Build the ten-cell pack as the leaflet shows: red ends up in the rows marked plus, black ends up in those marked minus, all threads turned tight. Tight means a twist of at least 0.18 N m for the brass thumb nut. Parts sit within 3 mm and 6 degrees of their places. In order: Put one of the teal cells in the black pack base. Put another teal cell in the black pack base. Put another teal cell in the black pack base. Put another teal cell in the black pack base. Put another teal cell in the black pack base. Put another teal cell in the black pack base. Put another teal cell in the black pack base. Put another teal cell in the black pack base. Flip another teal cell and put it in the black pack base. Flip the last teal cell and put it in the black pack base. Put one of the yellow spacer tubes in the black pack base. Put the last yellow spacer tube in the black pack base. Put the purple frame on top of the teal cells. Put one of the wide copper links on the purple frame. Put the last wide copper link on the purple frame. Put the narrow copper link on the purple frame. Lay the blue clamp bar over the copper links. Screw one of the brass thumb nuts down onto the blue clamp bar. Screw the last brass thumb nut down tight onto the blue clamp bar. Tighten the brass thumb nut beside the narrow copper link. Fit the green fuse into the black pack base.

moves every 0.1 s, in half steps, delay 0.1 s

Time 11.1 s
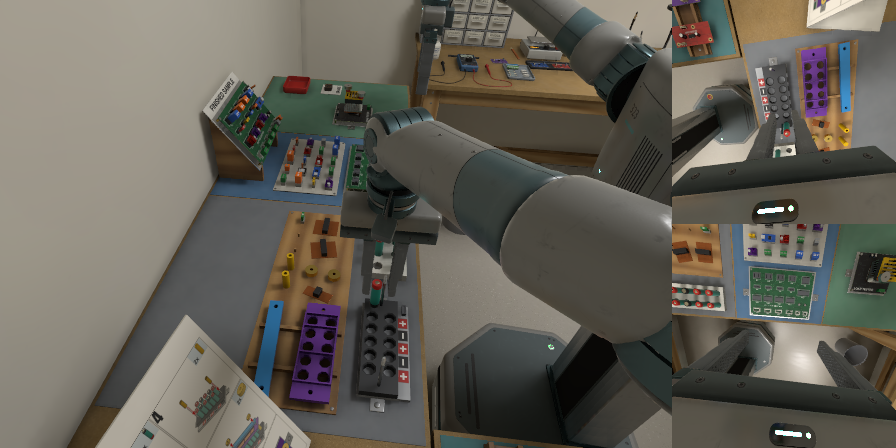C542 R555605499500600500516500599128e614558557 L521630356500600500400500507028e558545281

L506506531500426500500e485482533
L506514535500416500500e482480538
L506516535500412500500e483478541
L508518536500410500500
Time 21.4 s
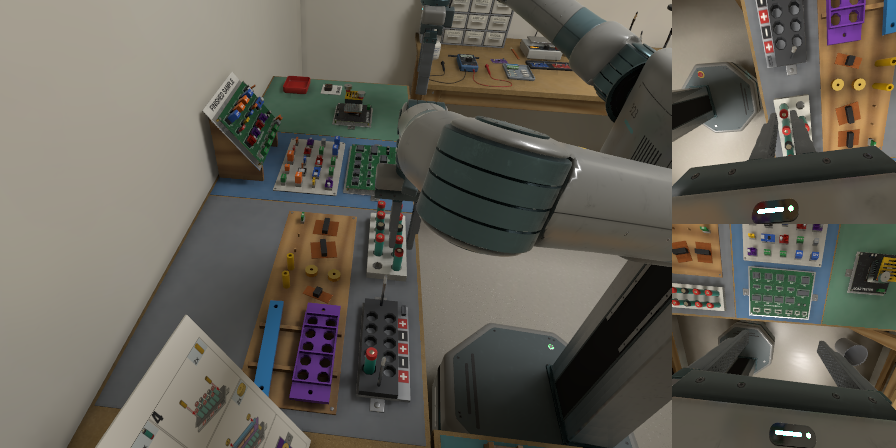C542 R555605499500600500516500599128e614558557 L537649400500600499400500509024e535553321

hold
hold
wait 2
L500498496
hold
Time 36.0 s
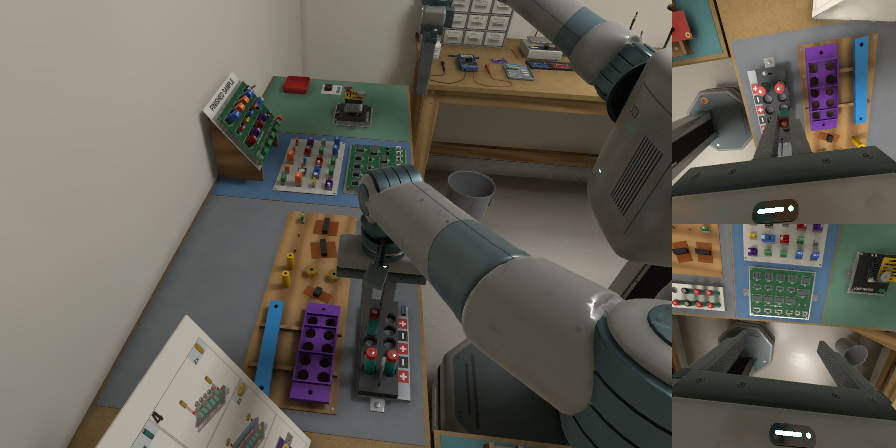C542 R555605499500600500516500599128e614558557 L521648354500600500400500509017e554560278

hold
L502498501
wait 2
L503506499
L501516498499500502500
L501528498
L501536498
L503538499
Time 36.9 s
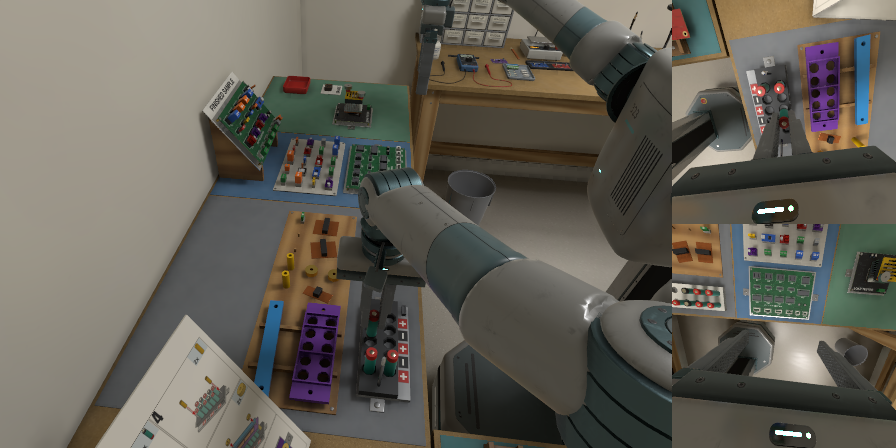C542 R555605499500600500516500599128e614558557 L521651354500600500400500509017e553561278

L503534499
L503524499
hold
hold
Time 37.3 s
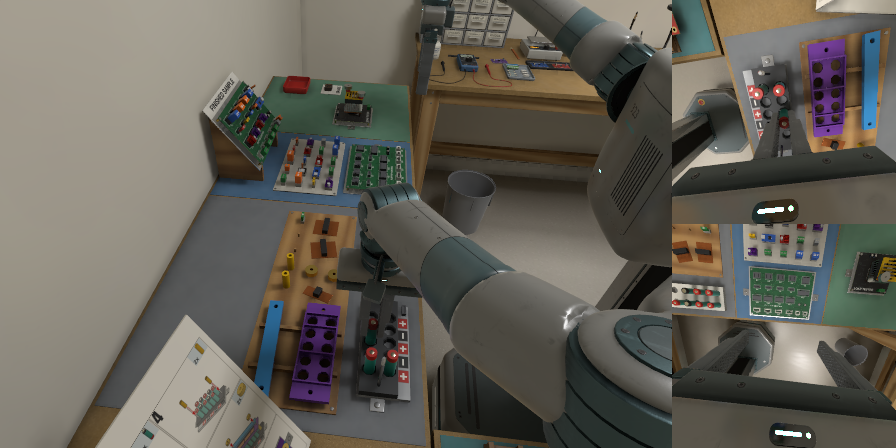C542 R555605499500600500516500599128e614558557 L521657354500600499400500509017e552564279

hold
L503500499500502500510
L503500499500502500507
hold
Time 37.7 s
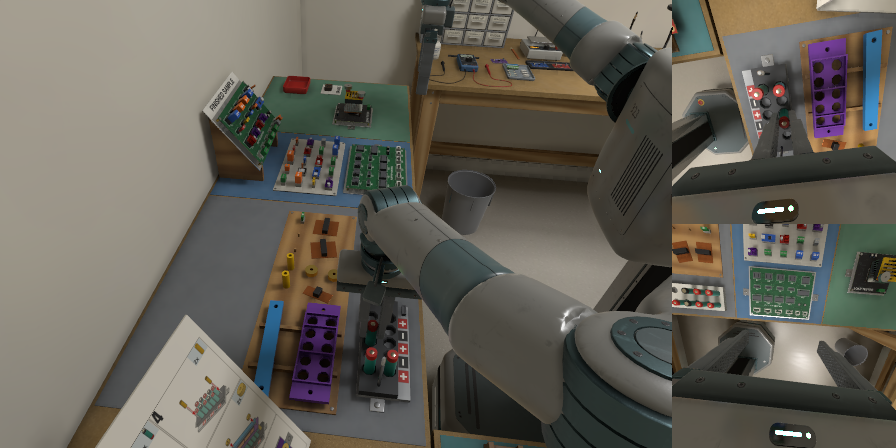C542 R555605499500600500516500599128e614558557 L521657354500600499400500509027e552564279

hold
hold
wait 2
L500498500
L500488500
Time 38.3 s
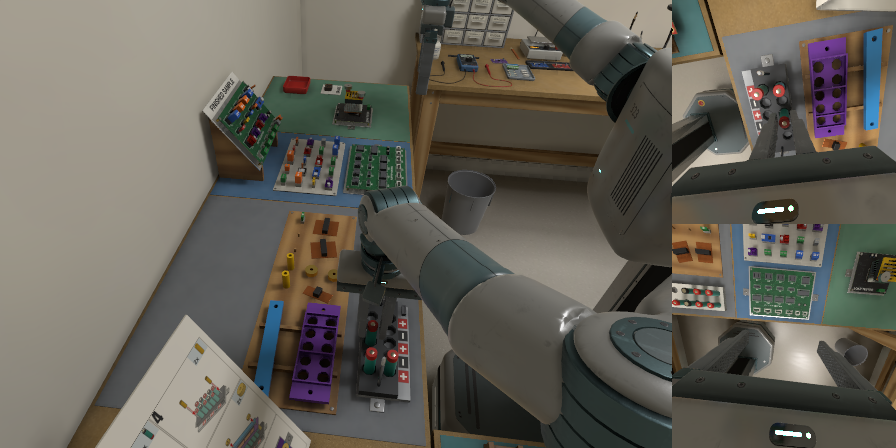C542 R555605499500600500516500599128e614558557 L521657354500600499401500510024e552564279

L500472500e503480504
L503446504
L506420510
L513412534
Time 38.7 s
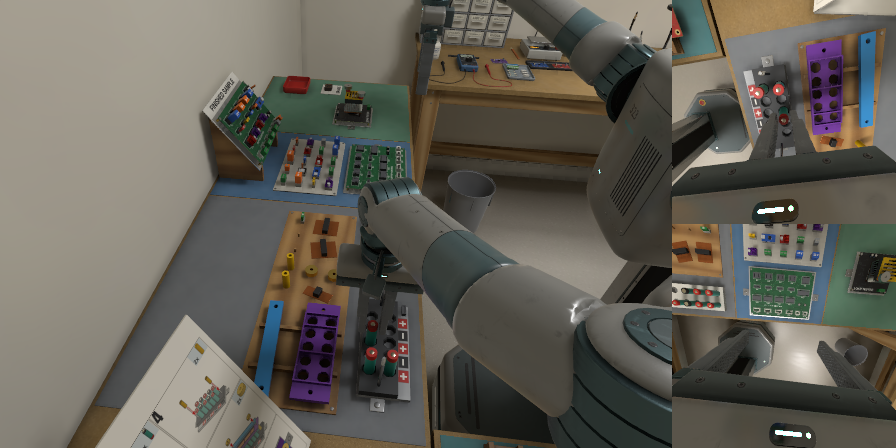C542 R555605499500600500516500599128e614558557 L521651354500600500401500510024e553560279

L525422568
L535448603e457460579
L542474625e445468602
L545494636e441474618
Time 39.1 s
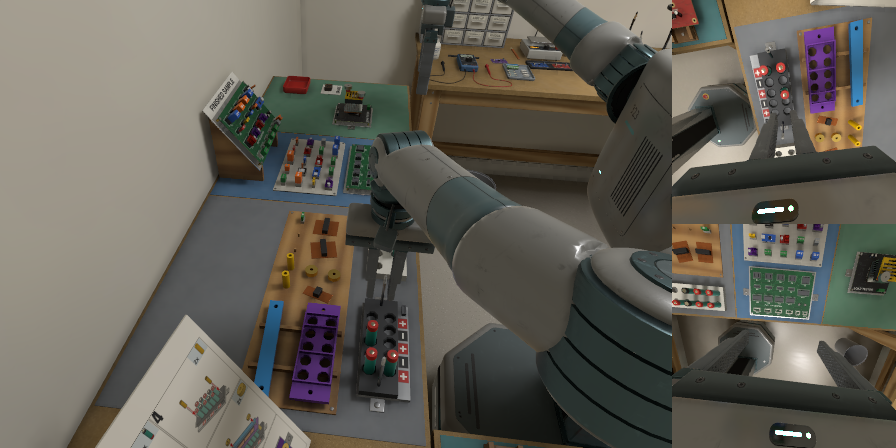C542 R555604499500600500516500599128e614558557 L524641365499600499401500510024e551555285

L547504637e443482626
L549508638e448486631
L546508638503500499500e454492632
L544514633e459500630
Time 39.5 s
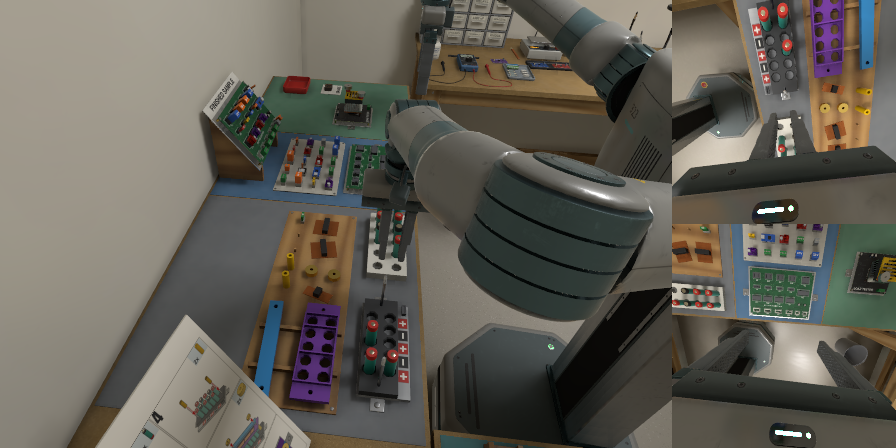C542 R555605499500600500516500599128e614558557 L531641388500600499401500510024e541551304

L541524622e466508622
L535534596
L525542563
L514538533
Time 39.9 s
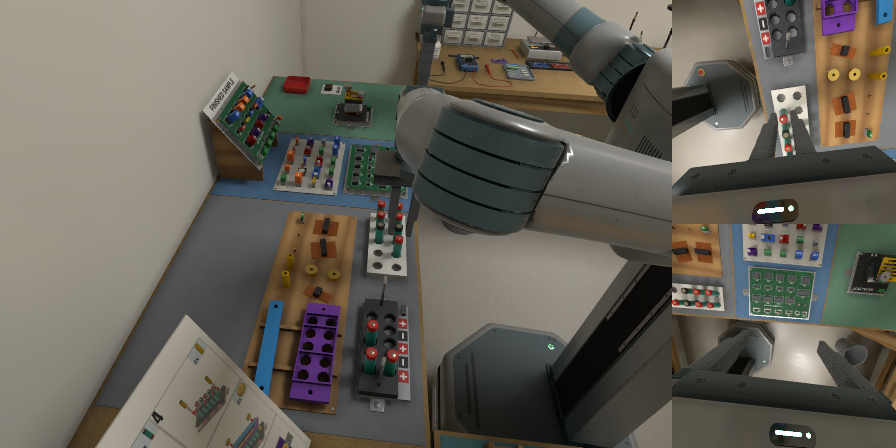C542 R555605499500600500516500599128e614558557 L537645407500600499400500510024e535551325

L507524513
hold
hold
hold
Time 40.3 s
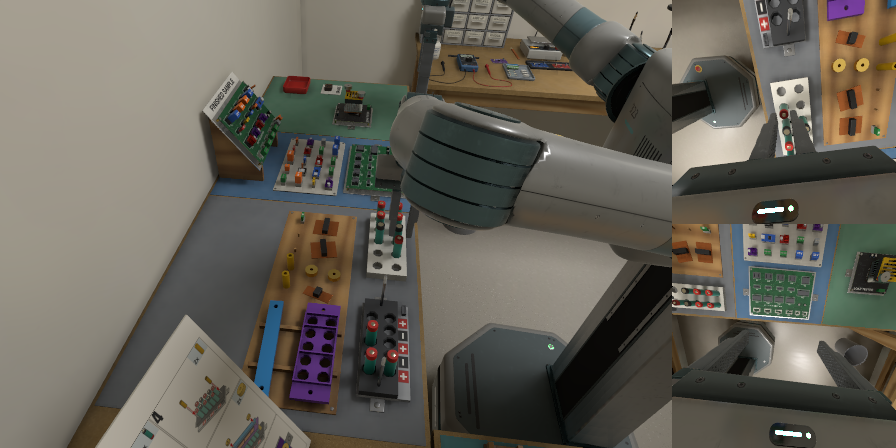C542 R555605499500600500516500599128e614558557 L538650410500600500400500510024e534554330

hold
L501516498500500500504
L501532498
L501546498
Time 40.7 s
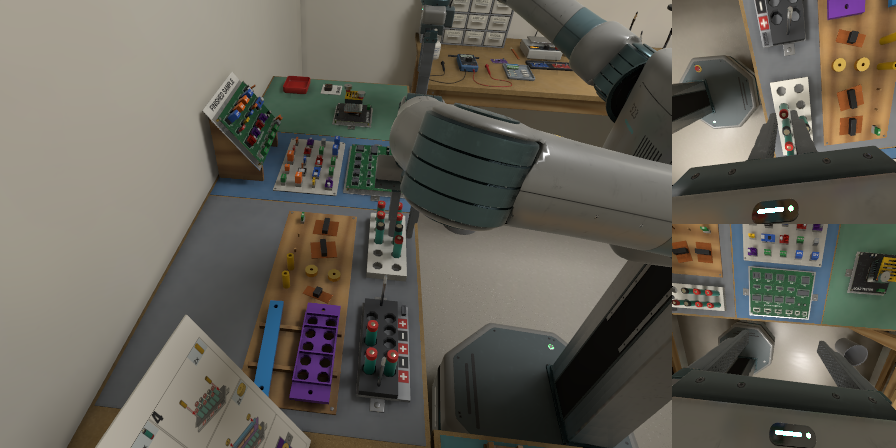C542 R555605499500600500516500599128e614558557 L538652410500600500400500510028e533555330

L501546498
L501532498
L502516496
hold
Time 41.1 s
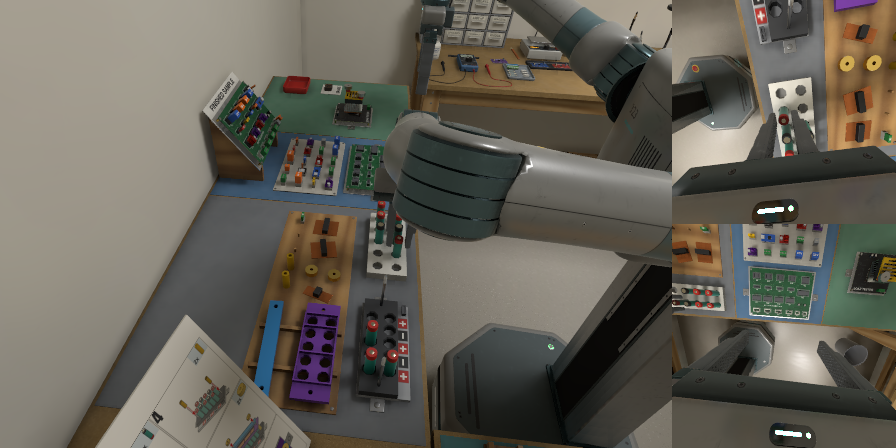C542 R555605499500600500516500599128e614558557 L538658410500600500401500510028e532559331

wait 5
L502500496
hold
hold
L501498498502500501480
hold
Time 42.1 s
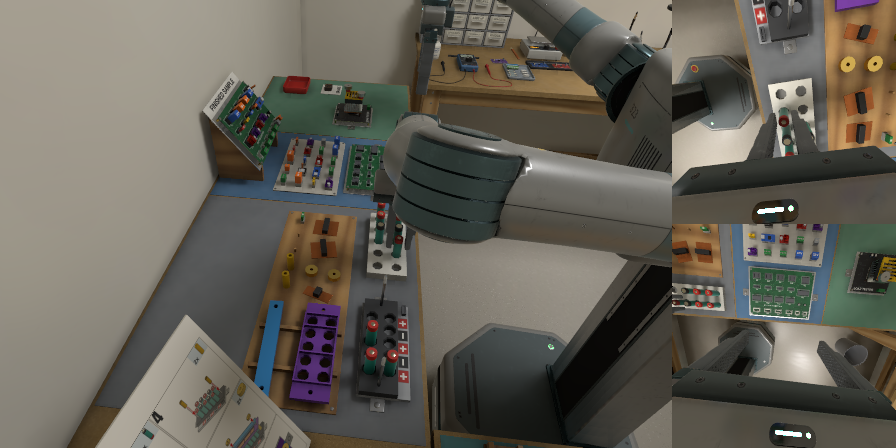C542 R555605499500600500516500599128e614558557 L538658409500600500400500510028e532559331

hold
hold
L502488496
L502472496
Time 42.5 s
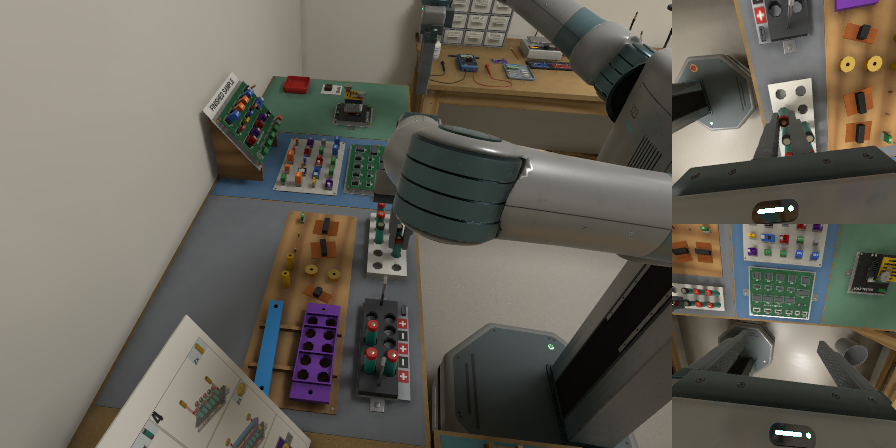C542 R555605499500600500516500599128e614558557 L538658410500600500400500510017e532559330

L501450489
L499428477e516456470
L493422446e523452440
L488432412e530462407
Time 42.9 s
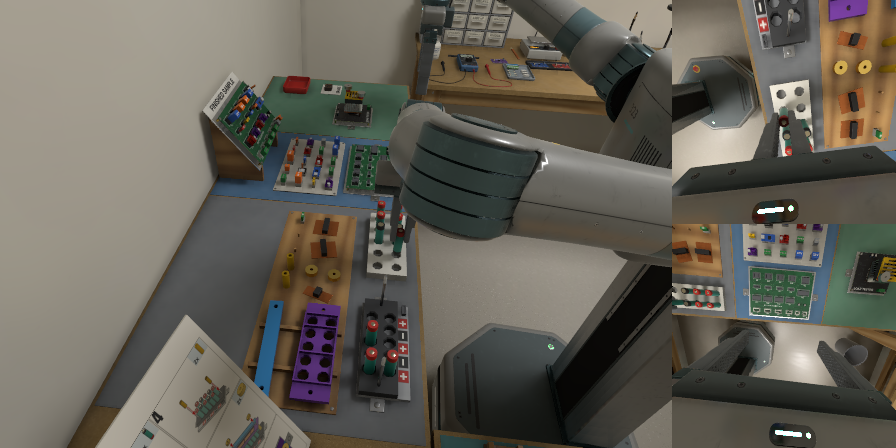C542 R555605499500600500516500599128e614558557 L537649407499600500401499510017e534553326

L484450382e535480380
L482466365e542494368
L479476357e550502366
L479480357
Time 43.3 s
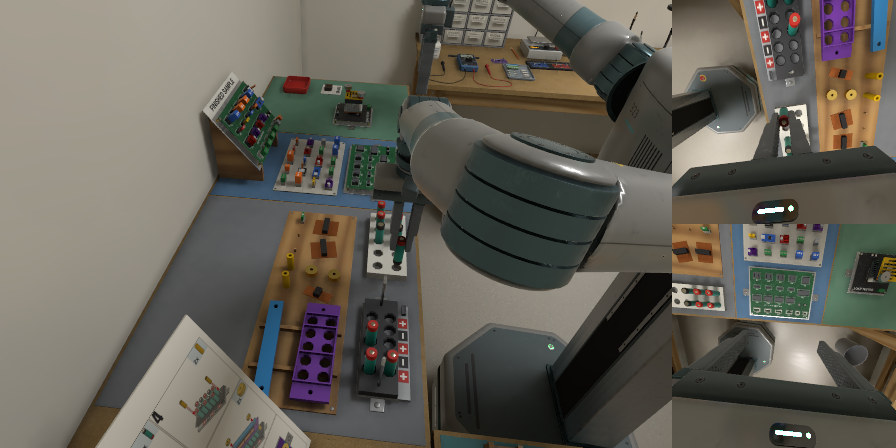C542 R555605499500600500516500599128e614558557 L535642390499600501401499510017e539550310

L481484358
L480484360
L483500368e563524391
L485524385e554528413
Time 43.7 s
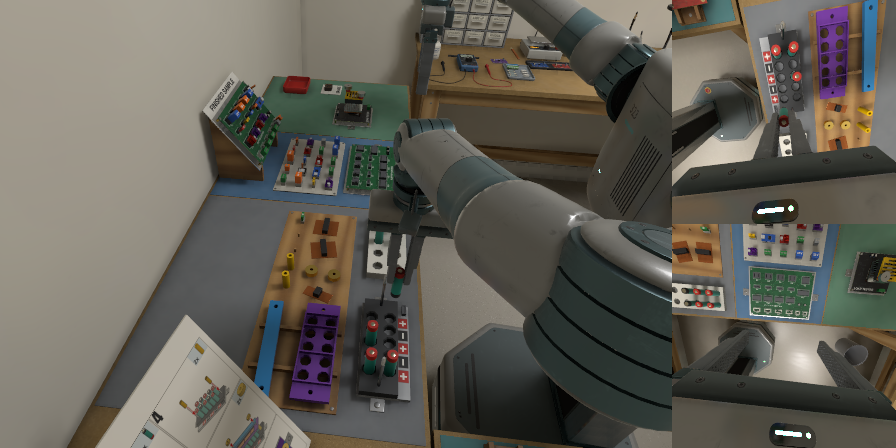C542 R555605499500600500516500599128e614558557 L531640367500600501401500510017e549552288

L489544415e534534441
L492552448
L497542476
L500526491
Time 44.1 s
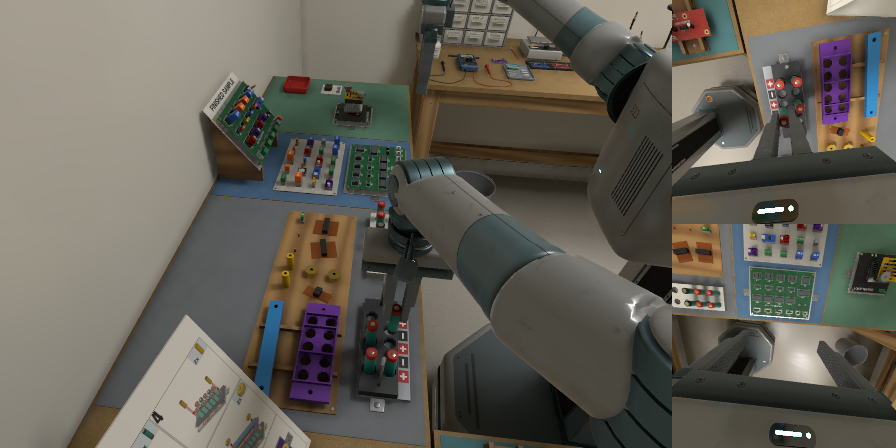C542 R555605499500600500516500599128e614558557 L529647353500600501400500510017e557559275

L502510496
hold
hold
hold
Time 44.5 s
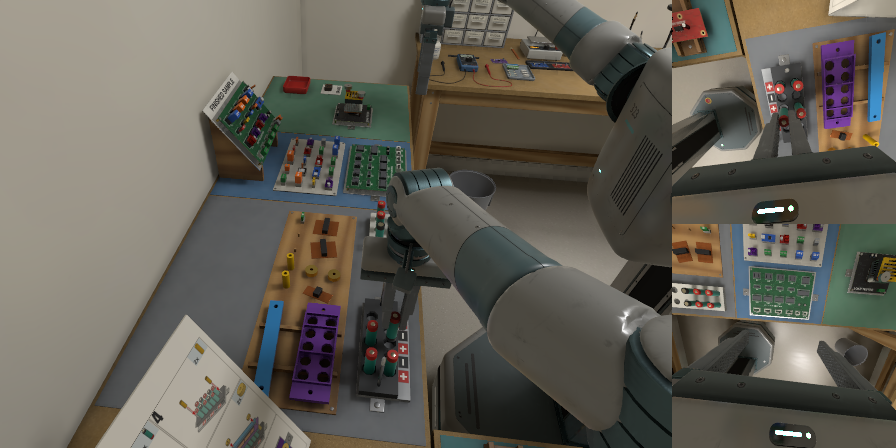C542 R555605499500600500516500599128e614558557 L529649353500600500400500510017e557560275

hold
L502498501
L501498503
L503498504
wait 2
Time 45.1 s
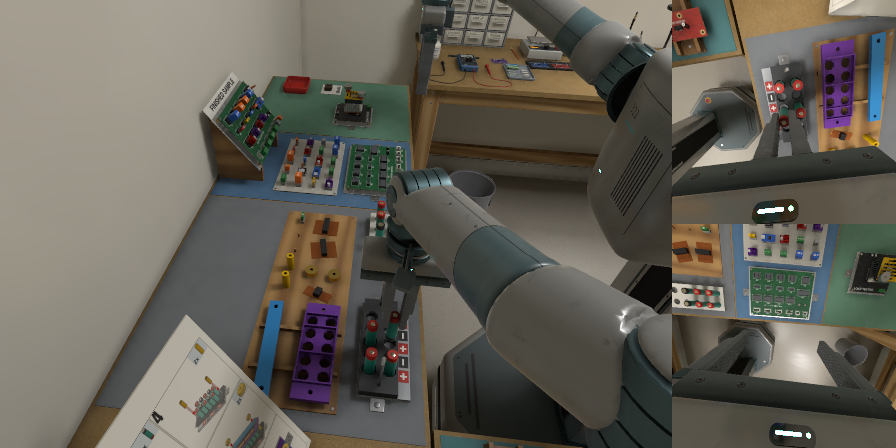C542 R555605499500600500516500599128e614558557 L529649353500600500400500510017e556559275

hold
L502506501498498499500
L502514501
L502528501
L502536501499500502500
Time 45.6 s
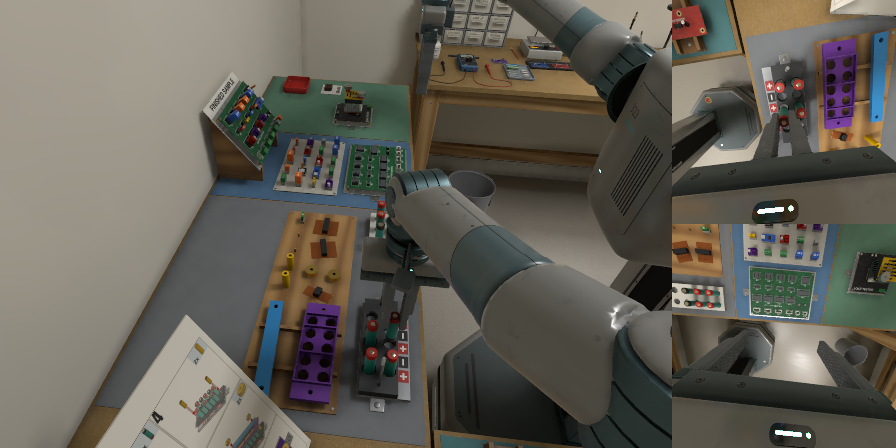C542 R555605499500600500516500599128e614558557 L529650353500600500400500509017e556560276

L502538501
L503534499
L503522499
hold
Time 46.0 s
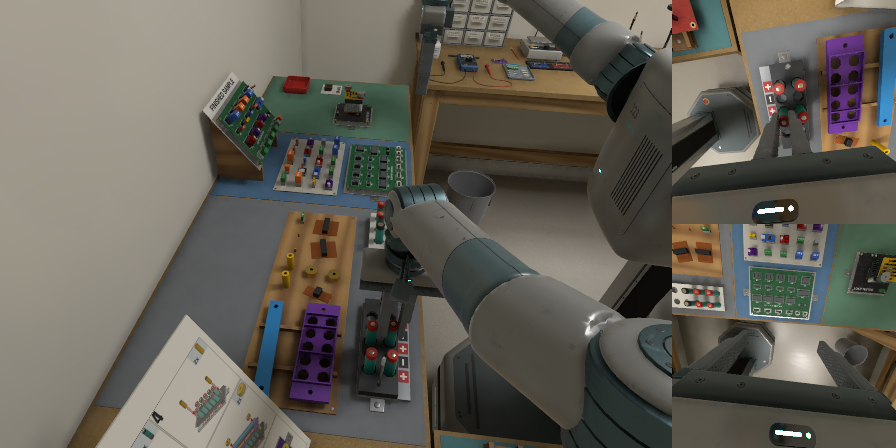C542 R555605499500600500516500599128e614558557 L529656353500600499400500509017e554563277

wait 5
L501498498
hold
hold
L501500498500500500510
L501500498500500500507
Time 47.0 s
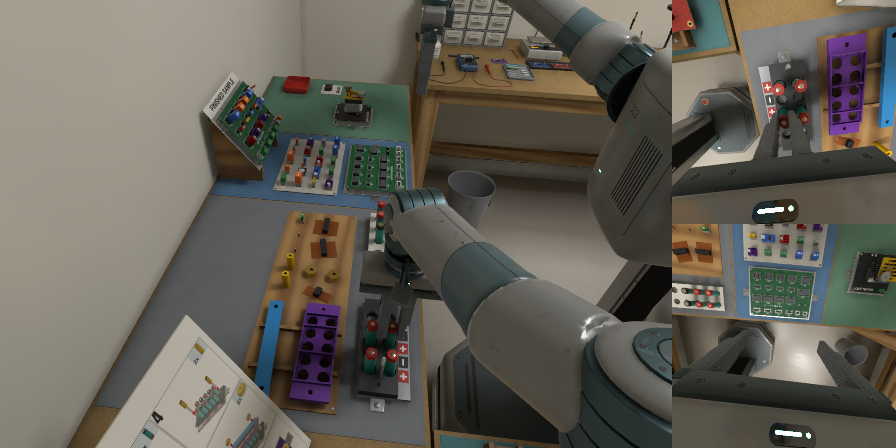C542 R555605499500600500516500599128e614558557 L529657353499600499400500509017e554564276

hold
hold
L503498499
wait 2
L503482499
L502464501
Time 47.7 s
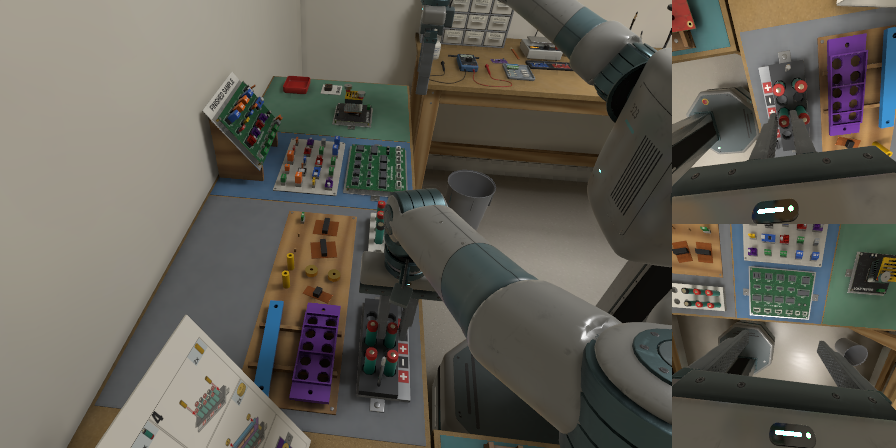C542 R555605499500600500516500599128e614558557 L529657353500600499400500509024e554564276

L502438505e506464506
L502420517
L502418547
L502430581
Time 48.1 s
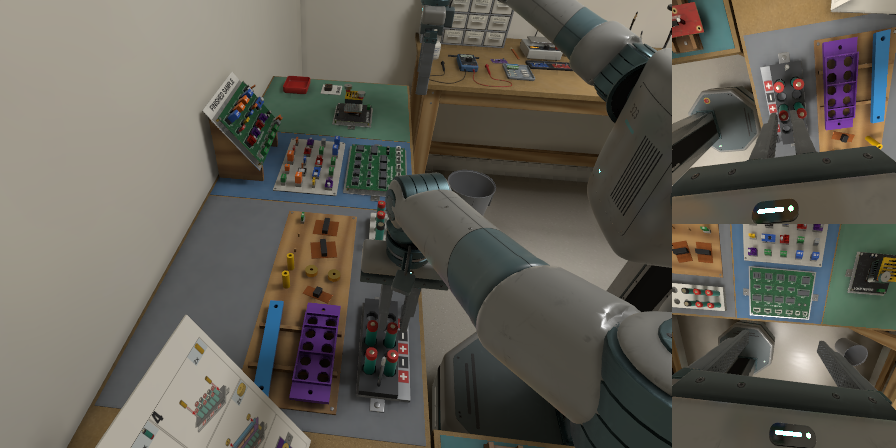C542 R555605499500600500516500599128e614558557 L529650354499600499400500509024e555559276

L504456611e444460599
L504478627e435470620
L505494634e435478629
L504502636e439488633
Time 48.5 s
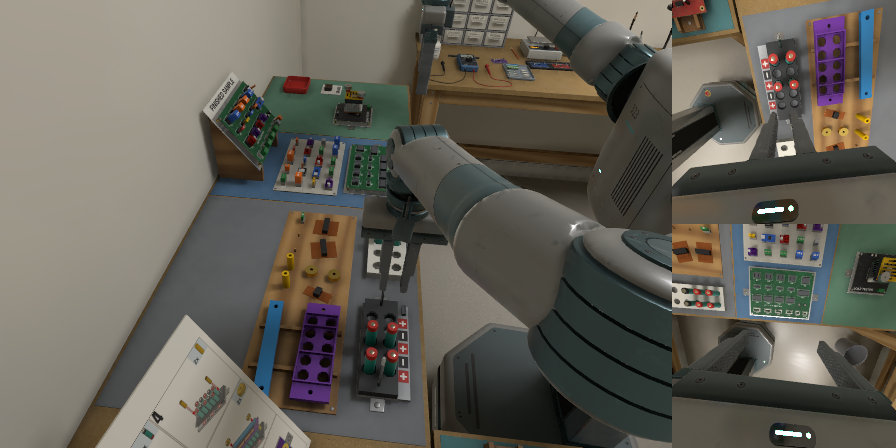C542 R555605499500600500516500599128e614558557 L529641372500600499400500509024e545551295

L506504637e446494634
L506504637503500499500e454498632
L504504636
L504504636
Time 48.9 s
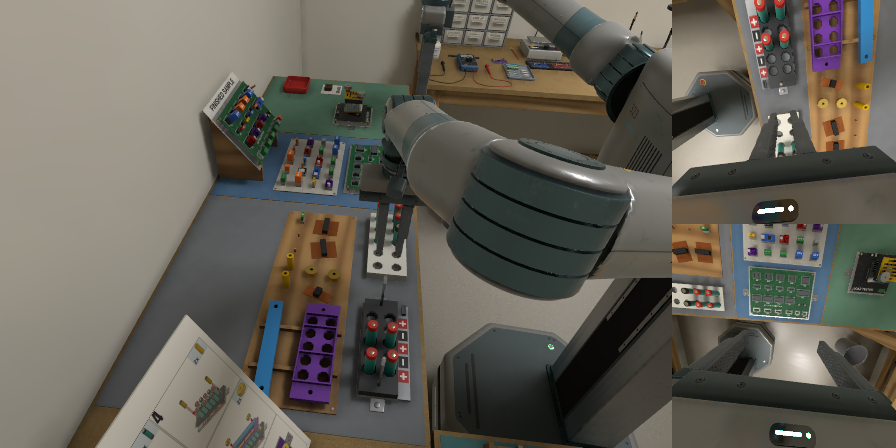C542 R555605499500600500516500599128e614558557 L529641392500600499400500509024e539550311

L504504636
L505506634
L504516623e486514622
L504526607
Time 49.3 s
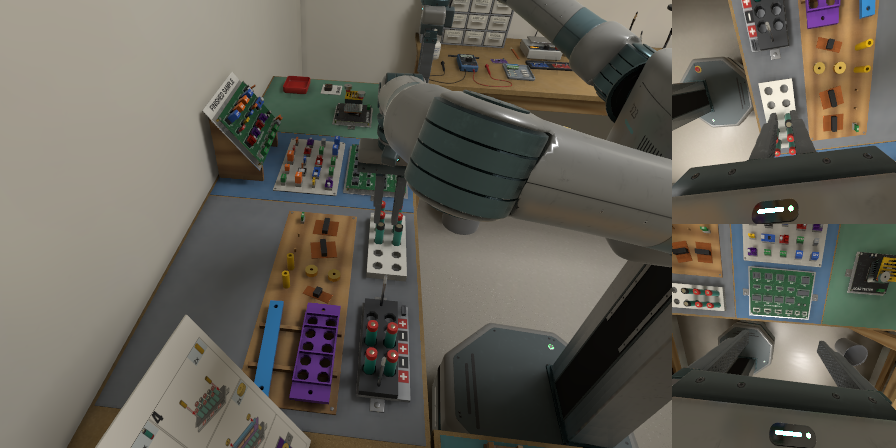C542 R555605499500600500516500599128e614558557 L530643417501600499400501509024e533552338

L503536574
L503540545
L501530519
hold
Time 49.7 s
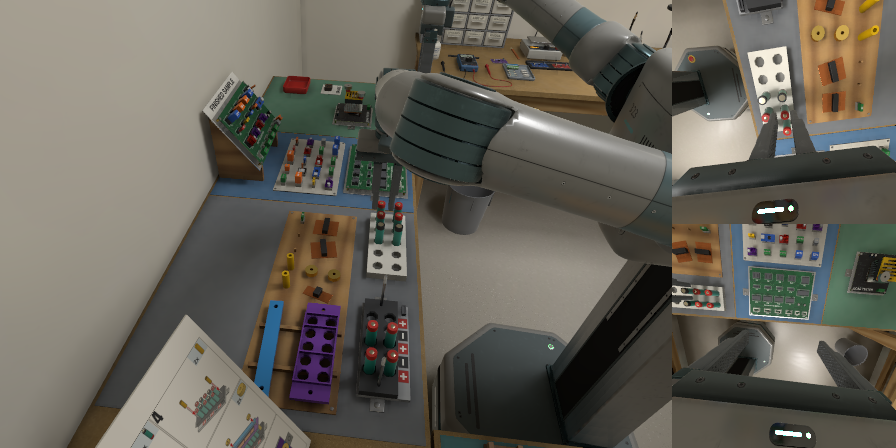C542 R555605499500600500516500599128e614558557 L530648429501600499400501509024e532556348

hold
hold
hold
hold
hold
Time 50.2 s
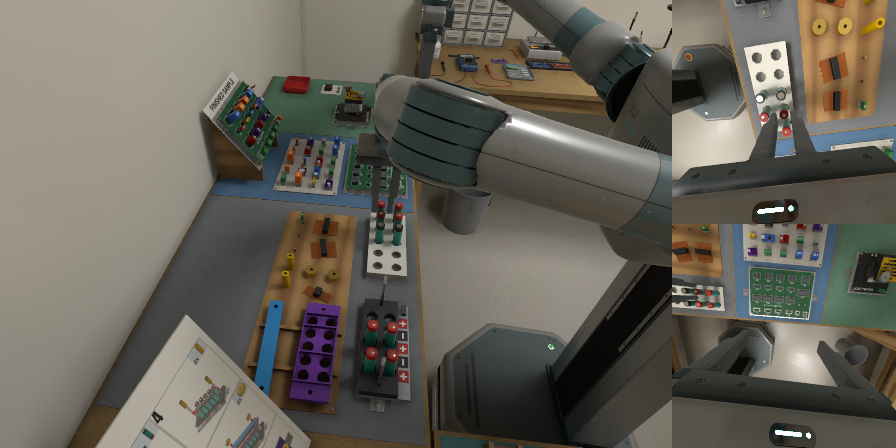C542 R555605499500600500516500599128e614558557 L530650430500600500400500509024e532556349

L501498494
hold
hold
hold
hold
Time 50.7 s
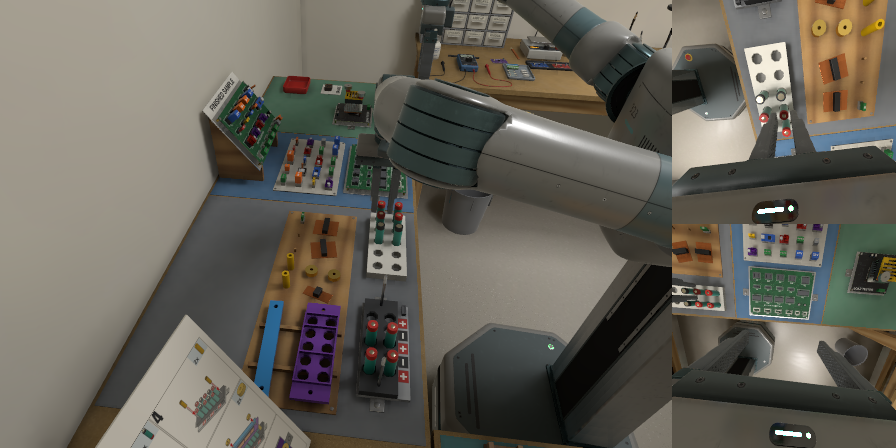C542 R555605499500600500516500599128e614558557 L530650429500600500400500509024e532556348

L502514496502500501504
L501530494
L501544494
L500544496
L502532496
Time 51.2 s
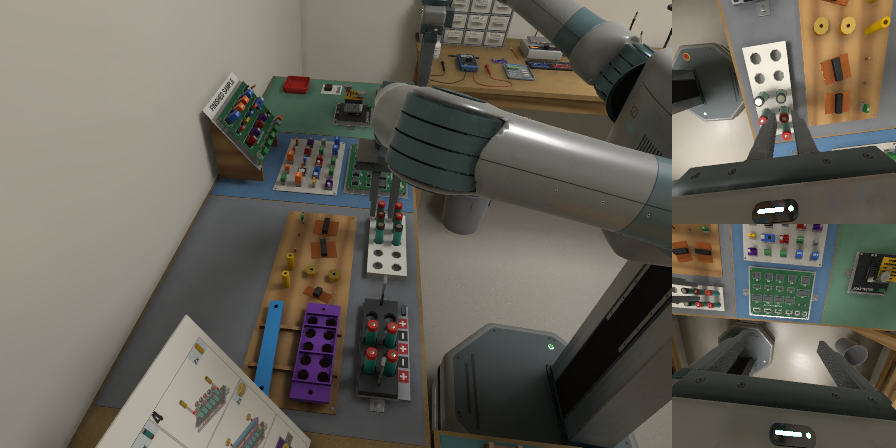C542 R555605499500600500516500599128e614558557 L530655428500600500400500509028e531560348

hold
hold
hold
hold
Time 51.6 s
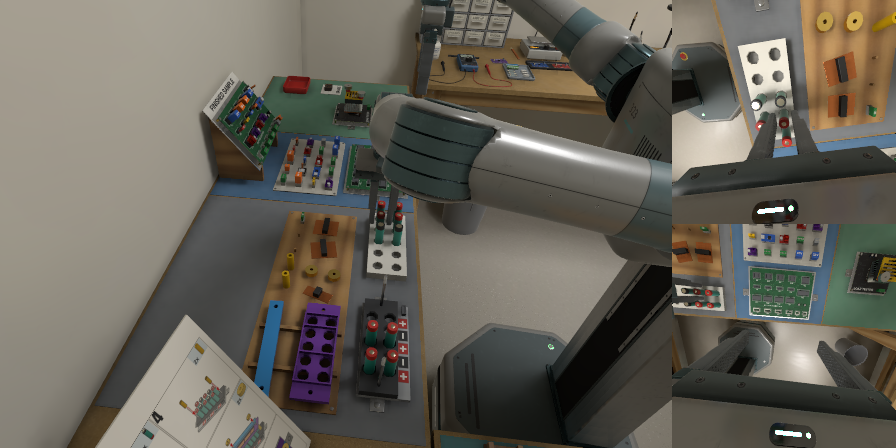C542 R555605499500600500516500599128e614558557 L530658428500600500400500509028e531561348

L501498498500500500480
hold
hold
hold
L503496499
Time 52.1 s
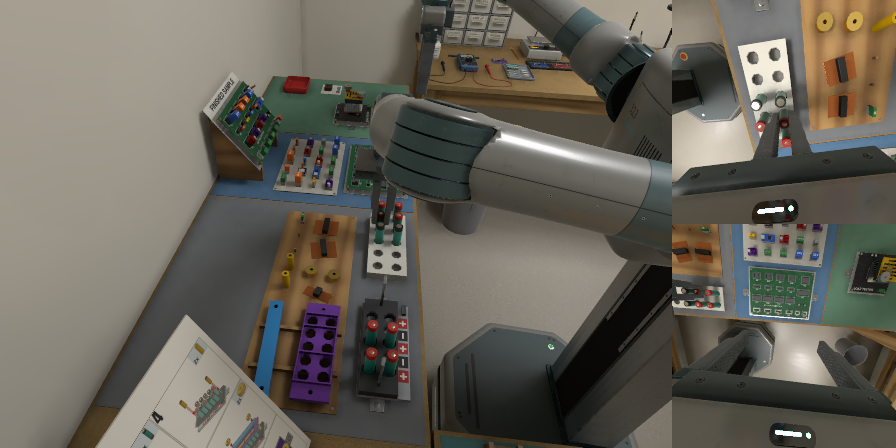C542 R555605499500600500516500599128e614558557 L530658428500600500400500509017e531561348

L503482499
L503462499
L502434496
L502410492
L500394475
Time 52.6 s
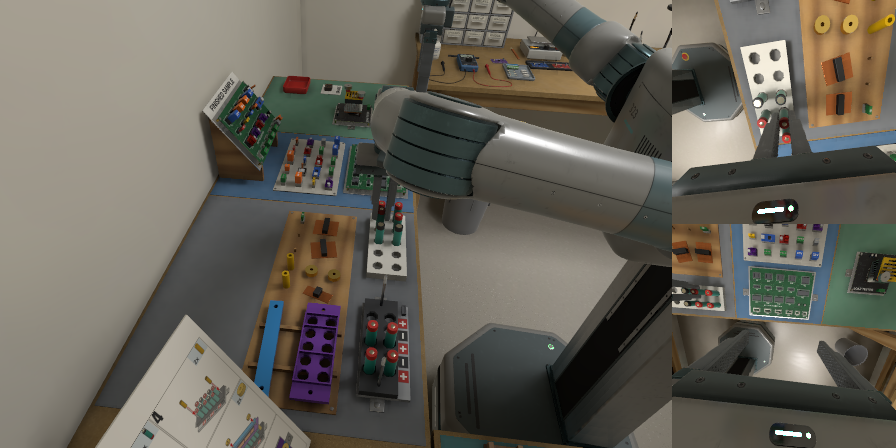C542 R555605499500600500516500599128e614558557 L530653429500600500400500509017e532558348

L494390452e518438446
L490406417e520444417
L487430389
L486454370
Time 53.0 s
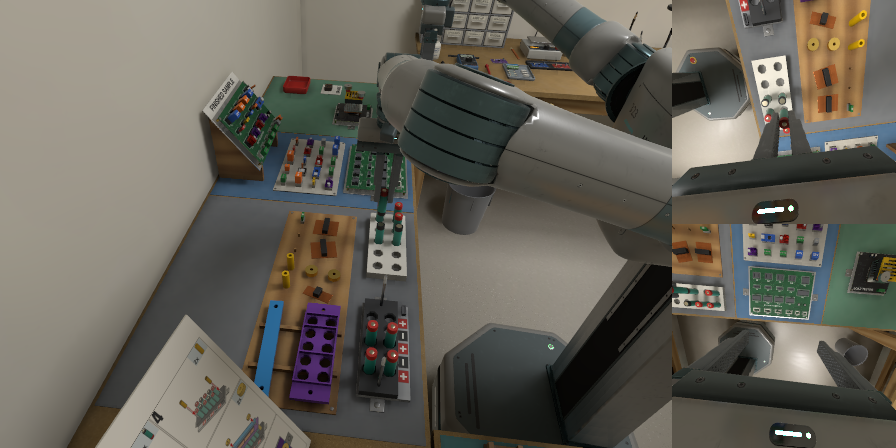C542 R555605499500600500516500599128e614558557 L529635420499600500400499509017e535547335

L485468363
L485474360
L485474360e536500374
L485474360e542502375
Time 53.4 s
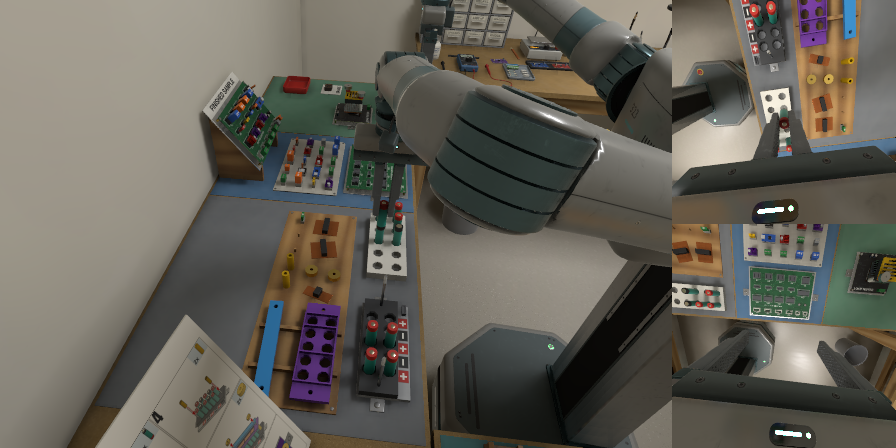C542 R555605499500600500516500599128e614558557 L526630399500600501400500509017e540546313

L484478362e547506380
L485494367e545518388
L487516381e539528403
L491546411e524538431
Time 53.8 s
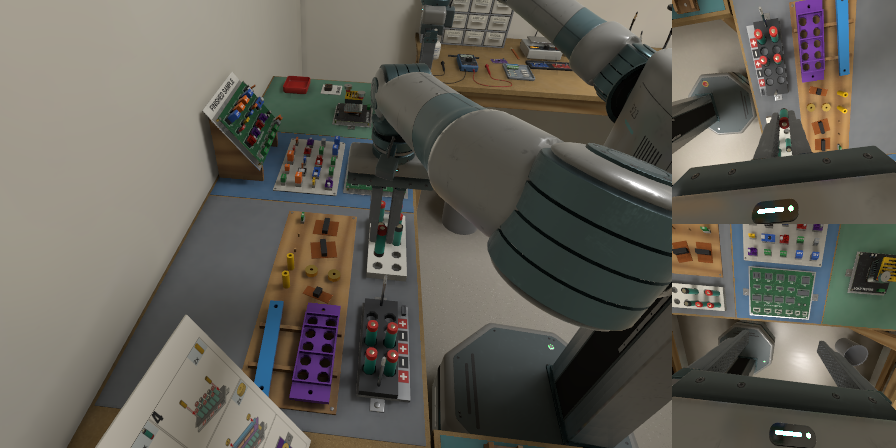C542 R555605499500600500516500599128e614558557 L523627379500600501400500509017e546547297

L495568443e507542461
L498582470
L500584487
L502576496
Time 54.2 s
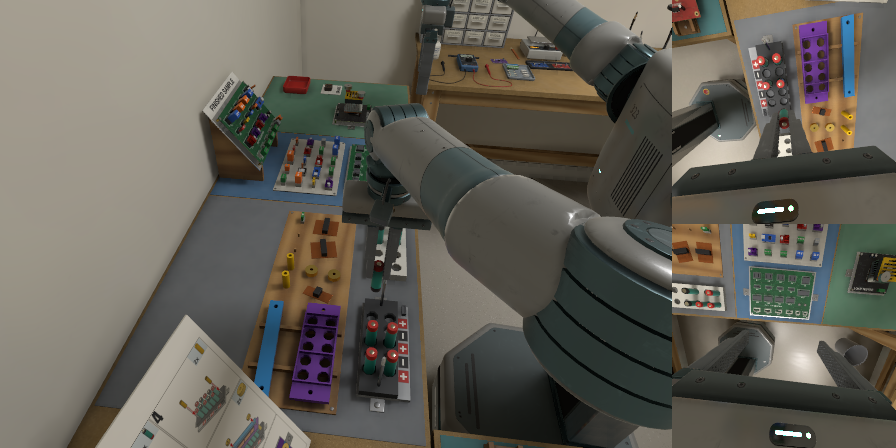C542 R555605499500600500516500599128e614558557 L522638367500600500400500509017e548555288

L503562499
L503538499
hold
hold
